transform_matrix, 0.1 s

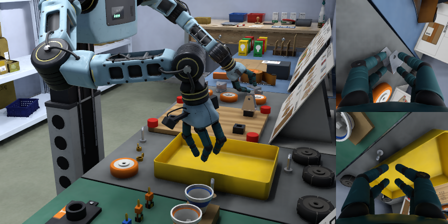R 521 -348 946, 14 19 -97, -82 57 -1, 13, tips 18 -14 131, 19 15 131, -19 14 131, -19 -14 131. L 475 483 880, 56 43 -71, 57 43 71, 22, tips 18 20 131, 19 -19 131, -19 -19 131, -19 19 131. Base. Camera 731 -1090 1316, -36 87 -34, 93 38 -1
right matrix: -0.558 -0.818 0.139 0.521 -0.797 0.575 0.187 -0.348 -0.233 -0.007 -0.972 0.946; gripper: 0.013; thumb: 0.018 -0.014 0.131; index: 0.019 0.015 0.131; middle: -0.019 0.014 0.131; ring: -0.019 -0.014 0.131
left matrix: -0.608 0.565 0.557 0.475 0.794 0.427 0.433 0.483 0.007 0.706 -0.708 0.880; gripper: 0.022; thumb: 0.018 0.020 0.131; index: 0.019 -0.019 0.131; middle: -0.019 -0.019 0.131; ring: -0.019 0.019 0.131
base: 0.000 0.000 0.000

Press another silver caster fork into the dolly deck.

right matrix: -0.558 -0.818 0.139 0.521 -0.797 0.575 0.188 -0.348 -0.234 -0.006 -0.972 0.946; thumb: 0.018 -0.015 0.131
left matrix: -0.608 0.564 0.559 0.481 0.794 0.426 0.433 0.488 0.006 0.707 -0.707 0.878; gripper: 0.023; index: 0.019 -0.020 0.131
